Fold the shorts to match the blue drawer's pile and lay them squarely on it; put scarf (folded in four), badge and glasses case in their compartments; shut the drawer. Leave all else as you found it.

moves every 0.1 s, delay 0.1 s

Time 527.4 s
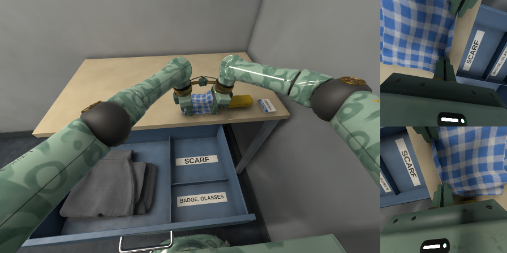C552 R524619363483599499490500599003e579551309 L499619361517599502511500401003e456557295 E494552

R500479500502500499500 L499478501
R500476501502500499500 L499476500502500500500
R499478501502500500500 L498478500502500500500
R498478500 L497478500502500500500
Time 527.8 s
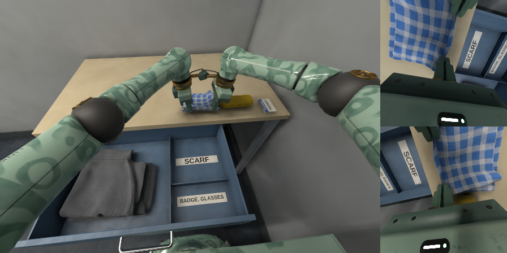C552 R524611364483599501490497599003e581547309 L499611361517598505510503401003e451555297 E494552

R498478499502500500500 L498477499502500501500
R498477499503500500500 L498477498503500501500
R498478498503500500500 L497478498
R498478497 L497478497502500500500
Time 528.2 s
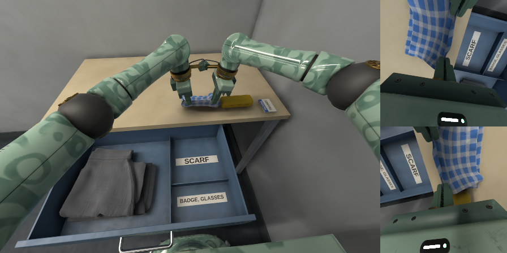C552 R523601364483598505490493599003e583542309 L498601361516598508510507401003e447553298 E494552

R497478495501500500500 L497478496
R497479494 L497478494501500500500
R497480493501500500500 L497479493
R498482494 L497483494
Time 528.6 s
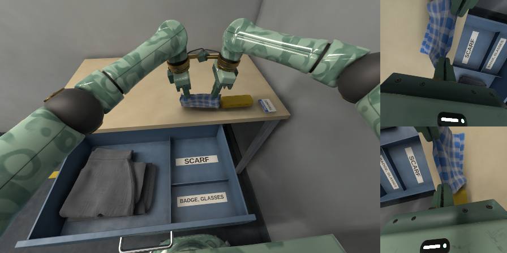C552 R522592362483598507490492599003e585537309 L497592359516598510510509401003e442550298 E494552

R499487496 L497487496501500500500
R499493498 L499492497
hold
hold
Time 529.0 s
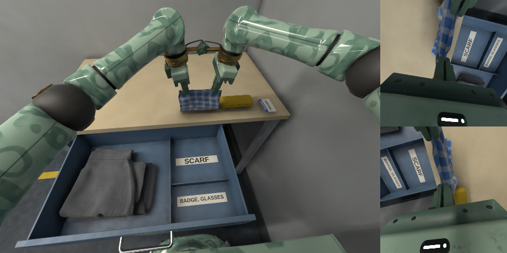C552 R521588360483598507490491599003e585535309 L496587358516598511510510401003e440549299 E494552

hold
hold
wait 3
R499496496501500500500 L499497496
R499493492 L498494493
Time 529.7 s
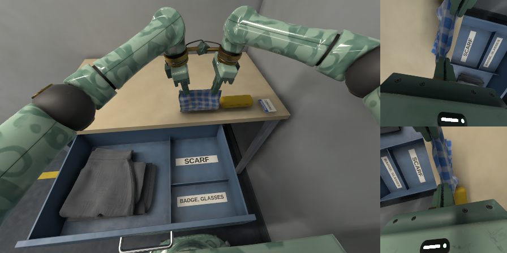C552 R521587360483598507490491599003e586535308 L496587357516598511510510401003e440549298 E494552

R498491488e507491497 L497491489e489495501
R497492486501500500500 L497491485
R497494484 L497493484
R497497483 L497497483
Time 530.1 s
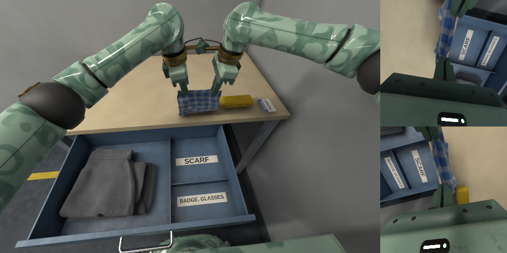C552 R520584354483598509490489599003e589532307 L495584352516598512510510401003e434549298 E494552

R497501483 L497502483
R497505483 L496505483
R497508484 L497508484
R497511487 L497510487
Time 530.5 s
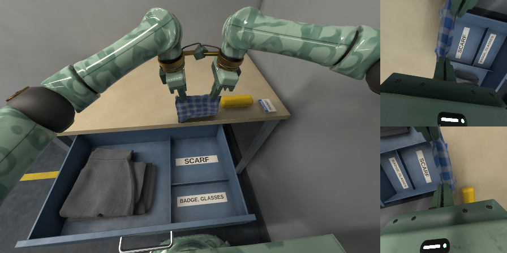C552 R518586348482598509490489599003e591533306 L493586345516598512510510401003e428551297 E494552

R498514491 L498513491
R499516494 L498516494
R499517495 L499518496500500501500
R499518496 L499518496
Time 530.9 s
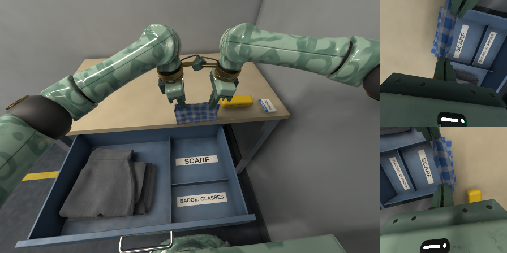C552 R518593345482598509490489599003e592536306 L493593342516598511510510401003e426555296 E494552

R500519497 L499518497
R500518498 L499518498
R500518499 L499518499
R500518499 L499519499
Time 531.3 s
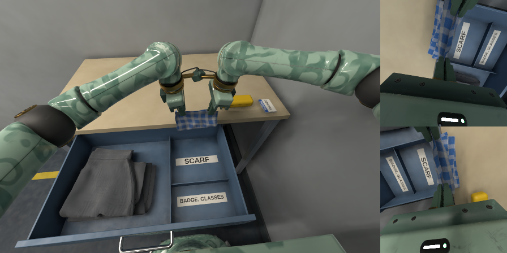C552 R518601344482598509490490599003e592541306 L493601341515598511510510401003e426560295 E494552

R500519499 L499519499
R500518500 L499518500
R500518500 L499518501
R500519500 L500518500
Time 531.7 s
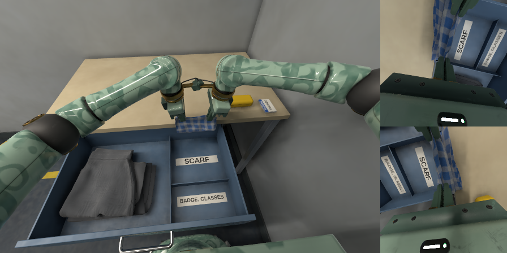C552 R517609344482598509490490599003e591545306 L492609341516598511510509401003e426565293 E494552

R500519500 L500518500
R500518500 L500518500
R500514500 L499515500
R500510500 L500511499
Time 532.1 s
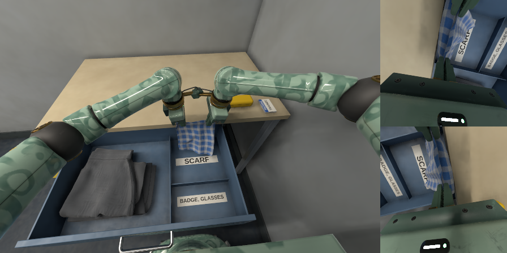C552 R517617344482598508490490599003e590550306 L492617342516598511510509401003e427569291 E494552

R501505500
L500501499
hold
R500500499
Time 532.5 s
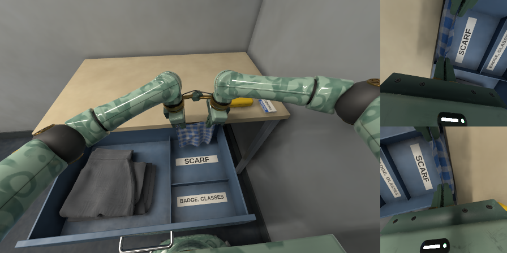C552 R517618344482598509490489599003e590551306 L492618342516598511510510401003e427570291 E494552

hold
hold
hold
hold
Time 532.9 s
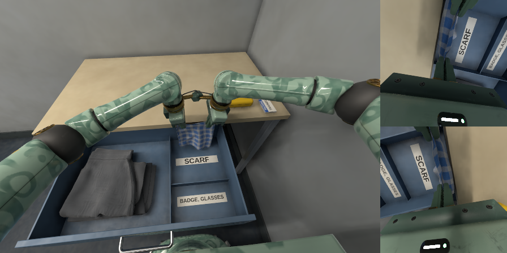C552 R517619344482598509490489599003e590551306 L492618341516598511510510401003e427570291 E494552

hold
hold
hold
hold
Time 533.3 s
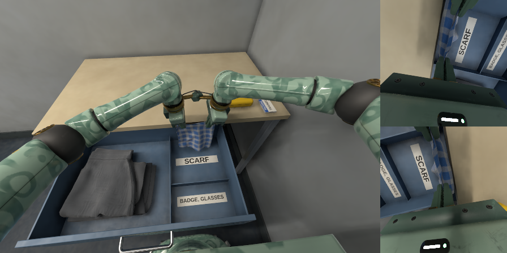C552 R517619344482598509490489599003e590551306 L492618342516598511510510401003e427570291 E494552

hold
hold
hold
hold
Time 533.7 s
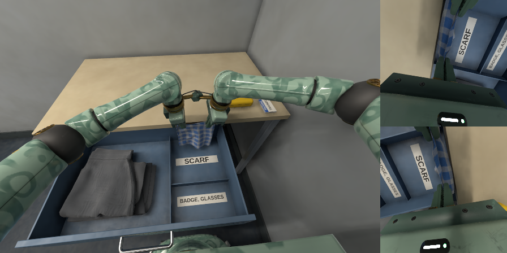C552 R517619344482598509490489599003e590551306 L492618342516598511510510401003e427570291 E494552

hold
hold
hold
hold
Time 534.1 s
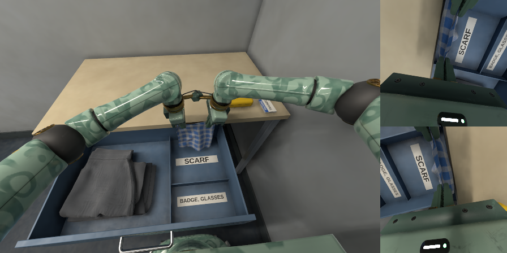C552 R517619344482598509490489599003e590551306 L492618342516598511510510401003e427570291 E494552

hold
hold
hold
hold
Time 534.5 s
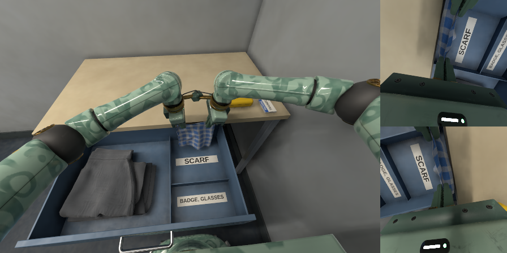C552 R517619344482598509490489599003e590551306 L492618342516598511510510401003e427570291 E494552

hold
hold
hold
hold
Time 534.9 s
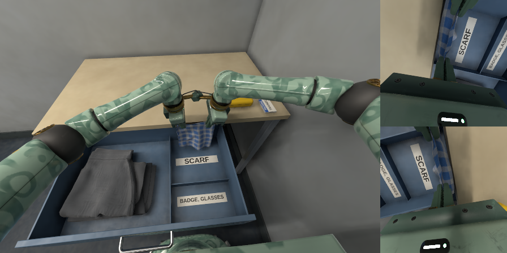C552 R517619344482598509490489599003e590551306 L492618342516598511510510401003e427570291 E494552

hold
hold
hold
hold
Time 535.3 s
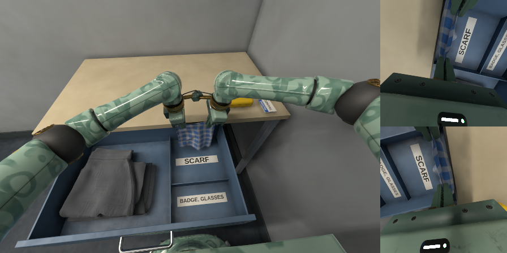C552 R517619344482598509490489599003e590551306 L492618342516598511510510401003e427570291 E494552

hold
hold
hold
hold
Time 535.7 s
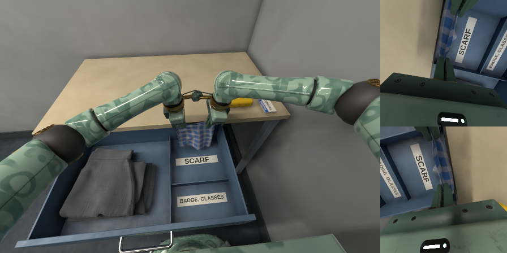C552 R517619344482598509490489599003e590551306 L492618342516598511510510401003e427570291 E494552

hold
R500502502503500500500 L500502502503500501500
R500505503506500501500 L499506504507500501500
R500509502508500501500 L500509502509500501500
R500510500509500501500 L500509500509500500500
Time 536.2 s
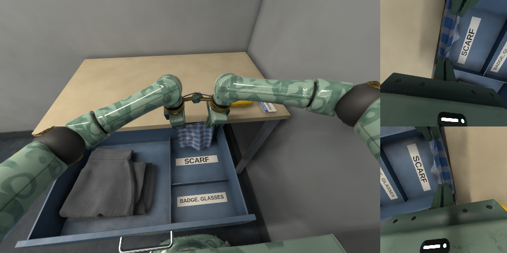C552 R517621345481597515490482598003e591553305 L492621343515597519510518402003e426572290 E494552

R501510496508500500500 L500509497508500501500
R502509493506500500500 L500510493506500501500
R501508491504500500500 L500509491504500500500
R501509489503500500500e504503497 L500509490504500500500
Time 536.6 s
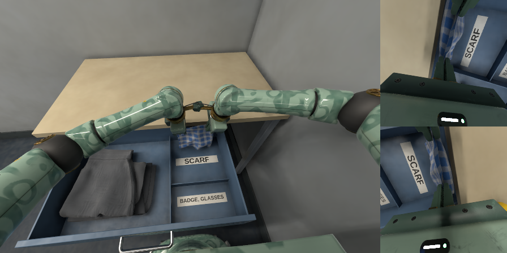C552 R517625343481595524490473596003e594556303 L493625340514595528510527404003e423576287 E494552

R501509489503500499500 L501508489
R502508489503500499500 L501508488503500501500
R502508488 L501508488
R501507487502501500500 L501507488502500500500
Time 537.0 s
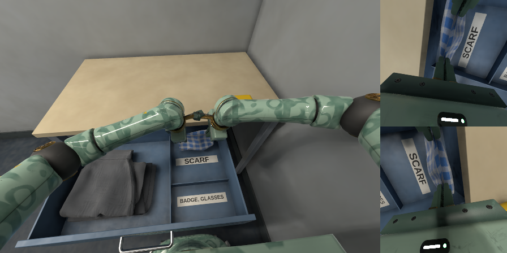C552 R518629338481594528490470595003e595558302 L493629336514594532509531405003e422580284 E494552

R501507487502501499500 L501507487
R501507487502500499500 L500507487501500501500
R502507488501500499500 L501507488501500501500
R502507488501500499500 L501507488502500500500
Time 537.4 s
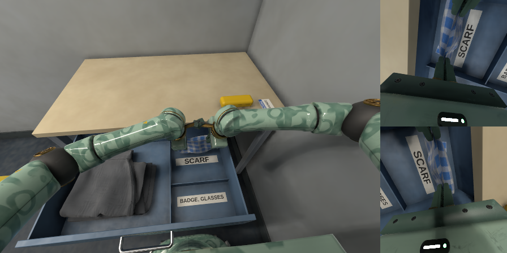C552 R519632333482594530490468594003e596560300 L494632330513593533509532406003e420582282 E494552

R501507488502500499500 L501507488
R501508488502501499500 L500508488501500500500
R501508488 L500508488502500501500
R502508488501500499500 L501508488
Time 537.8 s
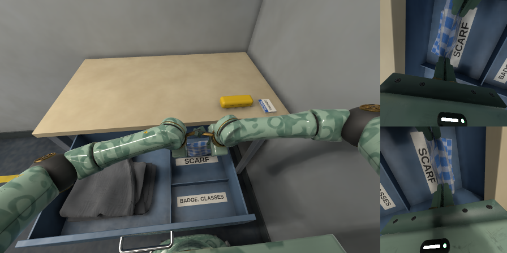C552 R519636328483593532490466593003e597563299 L494636325513592536509535407003e419585279 E494552

R502508488502500499500 L501509488
R501509488 L501509488501500500500
R501509489502501499500 L501508489502499500500
R501509488 L500509489
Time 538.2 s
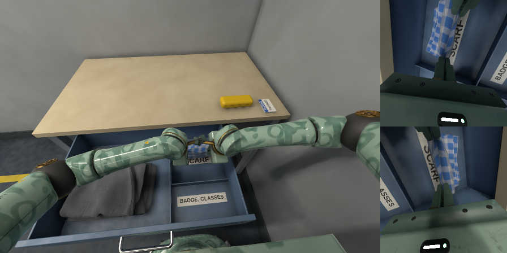C552 R520640323485593535490464593003e597566297 L495639321513592538510536407003e419588277 E494552

R501508488 L500509488501500500500
R501509489501500499500 L500509488501501500500
R501509489502500499500 L501509489502500501500
R501509489502500499500 L501509489
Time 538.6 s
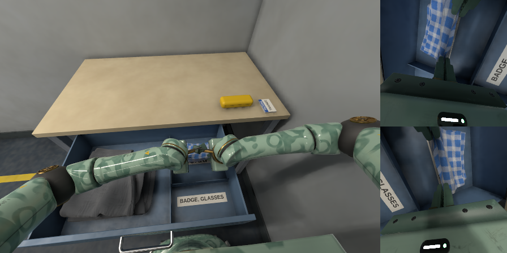C552 R520644318485592536490462592003e597570296 L495644316513591539509538408003e418591274 E494552

R501509489502501499500 L501509489502500500500
R501509490 L500509490502500500500
R501510490502500500500 L500510490502500500500
R501511490503500500500 L500511490502500500500
